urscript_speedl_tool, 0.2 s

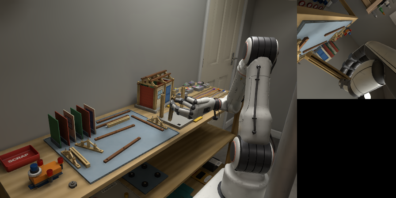R 153 432 1079, -86 -16 48, -51 21 -83, 12, tips 21 49 176, 34 83 178, 9 83 178, -15 61 79, -31 60 72. Base. Camera 616, 1 36 93, 100 -4 0

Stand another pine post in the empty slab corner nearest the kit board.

speedl(in_tool([0.024, -0.154, -0.029, 0.61, 0.57, 0.65]), a=5)
rq_move(254)
set_thumb([0.000, 0.000, 0.000])
set_index([0.000, 0.000, 0.000])
set_middle([0.000, 0.000, 0.000])
set_ring([0.000, 0.000, 0.000])
set_little([0.000, 0.000, 0.000])
set_base([0.000, 0.000, 0.00])
